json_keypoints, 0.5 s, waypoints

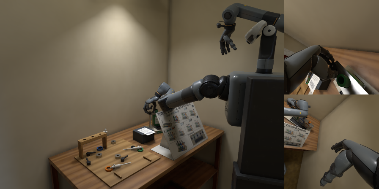R 389 116 640, -7 -39 -92, 89 39 -23, 96, tips 17 -13 122, 29 106 123, 6 107 125, -18 107 121. L 485 648 167, -1 1 -100, 40 -92 -1, 33, tips 17 -22 124, 26 -71 125, 6 -72 125, -13 -40 66. Base. Camera -967 267 653, 93 29 -23, 29 -96 -1
{"right": {"points": [396.8, 163.4, 750.1, 337.1, 93.6, 653.5, 440.5, 138.9, 626.6], "thumb": [16.8, -12.8, 121.9], "index": [29.1, 106.0, 123.5], "middle": [5.6, 107.0, 124.6], "ring": [-18.0, 106.8, 121.1]}, "left": {"points": [486.4, 646.7, 286.6, 496.0, 623.5, 166.3, 474.9, 671.8, 166.9], "thumb": [17.1, -22.2, 123.7], "index": [25.7, -71.3, 124.5], "middle": [5.6, -71.5, 124.8], "ring": [-13.1, -40.4, 66.2]}, "base": [0.0, 0.0, 0.000]}

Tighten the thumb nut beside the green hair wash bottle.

{"right": {"points": [394.7, 163.9, 750.6, 335.2, 94.1, 654.0, 438.5, 139.4, 627.2], "thumb": [16.8, -12.7, 121.9], "index": [29.1, 105.9, 123.5]}, "left": {"points": [485.7, 647.5, 287.0, 495.0, 624.1, 166.8, 473.8, 672.4, 167.3], "thumb": [17.0, -22.6, 123.7], "index": [25.8, -71.0, 124.8], "middle": [5.6, -71.6, 124.8], "ring": [-13.3, -40.1, 65.9]}, "base": [0.0, 0.1, 0.000]}
